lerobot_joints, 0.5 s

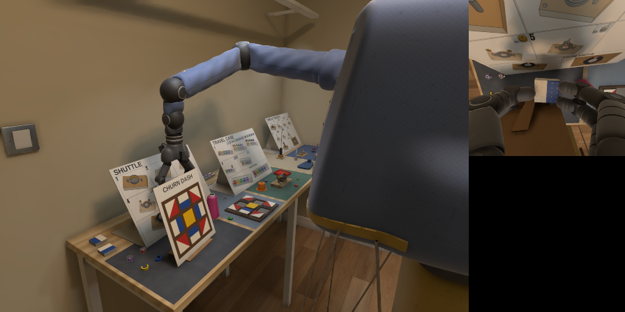R joints 102 19 -110 109 -71 4 -80, 685 11 171, 1 1 -100, -21 -98 -1, 37, tips 0 -31 159, 15 28 160, -15 28 160. Torso joints 765. Base. Camera 39 738 579, 46 -84 -29, -88 -48 0
{"j1.pos": 101.6, "j2.pos": 19.5, "j3.pos": -110.2, "j4.pos": 108.5, "j5.pos": -70.8, "j6.pos": 4.3, "j7.pos": -80.1, "grip.pos": 24, "thumb_x.pos": 0.0, "thumb_y.pos": -30.8, "thumb_z.pos": 159.1, "index_x.pos": 15.2, "index_y.pos": 28.3, "index_z.pos": 160.3, "middle_x.pos": -15.2, "middle_y.pos": 28.4, "middle_z.pos": 160.2, "t1.pos": 764.5, "forward.pos": 0.0, "left.pos": 0.0, "turn_left.pos": 0.0}

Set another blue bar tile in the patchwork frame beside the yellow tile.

{"j1.pos": 104.2, "j2.pos": 30.4, "j3.pos": -114.4, "j4.pos": 116.7, "j5.pos": -69.1, "j6.pos": 2.9, "j7.pos": -56.1, "grip.pos": 14, "thumb_x.pos": 0.0, "thumb_y.pos": -27.2, "thumb_z.pos": 157.8, "index_x.pos": 15.2, "index_y.pos": 25.8, "index_z.pos": 159.4, "middle_x.pos": -15.2, "middle_y.pos": 26.6, "middle_z.pos": 159.4, "t1.pos": 763.5, "forward.pos": 0.0, "left.pos": 0.0, "turn_left.pos": 0.0}
